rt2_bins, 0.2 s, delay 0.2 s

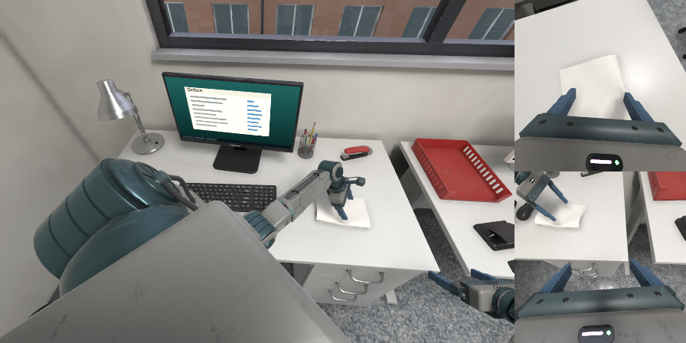R 637 -147 898, 42 52 -75, 78 -62 0, 110. L 694 192 780, 27 -46 -85, -92 -38 -9, 90. Camera 105 60 1541, 43 50 -75, 76 -65 0

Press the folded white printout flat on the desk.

0 128 128 128 128 128 128 0 125 118 125 147 131 76 47
